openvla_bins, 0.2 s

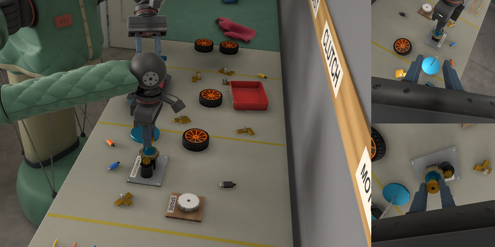R -98 42 1156, -4 81 58, -21 56 -80, 24. L -104 -188 1240, 8 99 -14, -99 6 -16, 40. Camera 1646, 4 -81 -58

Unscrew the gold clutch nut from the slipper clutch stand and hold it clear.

128 127 128 128 118 121 1 128 128 128 128 128 128 93
